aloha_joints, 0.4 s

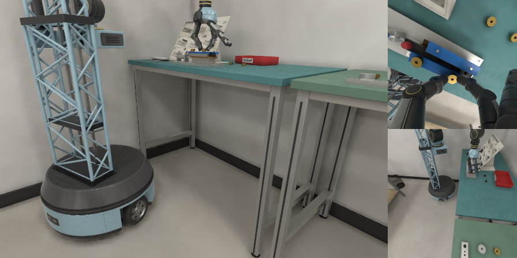R joints 64 25 5 116 -3 39 29, 352 -493 949, 0 0 -100, 8 -100 0, 19, tips 0 -22 177, 30 124 158, 0 20 180, -30 126 155. Torso joints 480. Base. Camera -735 -1065 951, 81 47 -35, 50 -86 1
[1.108, 0.433, 0.086, 2.026, -0.055, 0.684, 0.501, 0.12, 0.000, -0.022, 0.177, 0.030, 0.124, 0.158, 0.000, 0.020, 0.180, -0.030, 0.126, 0.155, 0.480, 0.000, 0.000, 0.000]

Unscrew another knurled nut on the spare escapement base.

[1.265, 0.448, 0.274, 2.026, -0.184, 0.691, -0.191, 0.02, 0.000, -0.008, 0.172, 0.030, 0.126, 0.155, 0.000, 0.000, 0.172, -0.030, 0.127, 0.155, 0.480, 0.000, 0.000, 0.000]
